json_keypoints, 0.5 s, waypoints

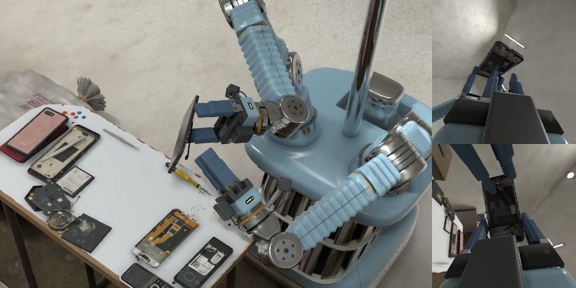R 586 -69 201, 85 -43 30, -15 34 93, 74. L 636 1 191, -5 -84 54, 25 51 82, 28. Camera 1353 566 1192, -55 -42 -73, -62 79 1
{"right": {"points": [484.1, -16.7, 165.6, 593.3, -84.7, 157.5, 578.7, -53.1, 245.2]}, "left": {"points": [642.4, 102.4, 126.8, 642.2, 13.3, 210.6, 630.4, -10.9, 171.4]}}

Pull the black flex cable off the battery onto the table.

{"right": {"points": [484.1, -16.8, 165.8, 592.7, -83.1, 162.6, 579.4, -54.8, 241.1]}, "left": {"points": [640.0, 73.5, 142.9, 642.6, -15.1, 227.2, 630.0, -39.6, 188.5]}}
